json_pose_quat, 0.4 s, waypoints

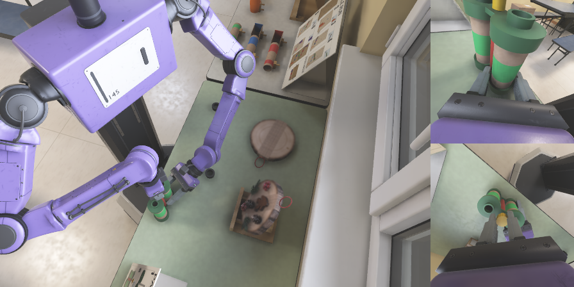R 307 -135 146, 0 0 -100, -95 31 0, 24. L 290 -107 23, -16 -89 -42, -98 18 0, 51. Base. Camera 681 -236 1041, -35 34 -87, 73 68 -2
{"right": {"position": [0.307, -0.135, 0.146], "rotation": [0.001, -0.586, 0.810, 0.000], "gripper": 0.024}, "left": {"position": [0.290, -0.107, 0.023], "rotation": [0.413, 0.539, -0.647, 0.346], "gripper": 0.051}, "base": [0.000, 0.000, 0.000]}

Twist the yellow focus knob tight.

{"right": {"position": [0.307, -0.134, 0.146], "rotation": [0.000, -0.455, 0.891, 0.000], "gripper": 0.020}, "left": {"position": [0.290, -0.107, 0.022], "rotation": [0.413, 0.540, -0.647, 0.345], "gripper": 0.041}}
